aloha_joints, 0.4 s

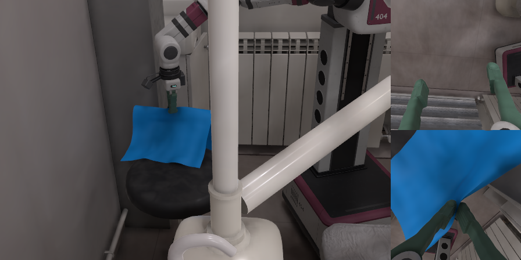R joints -55 73 42 -51 55 2, -22 -673 670, -3 0 -100, -100 -3 3, 1. L joints 31 66 74 62 -112 -7, 411 569 824, 0 0 -100, 0 -100 0, 100. Torso joints 594. Camera 1366 -892 1446, -83 18 -52, 23 97 -4
[0.533, 1.157, 1.286, 1.077, -1.957, -0.115, 1.00, -0.959, 1.276, 0.727, -0.888, 0.967, 0.037, 0.01, 0.594]

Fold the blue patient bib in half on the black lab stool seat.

[0.532, 1.157, 1.286, 1.077, -1.957, -0.114, 1.00, -0.954, 1.275, 0.725, -0.898, 0.970, 0.036, 0.00, 0.594]
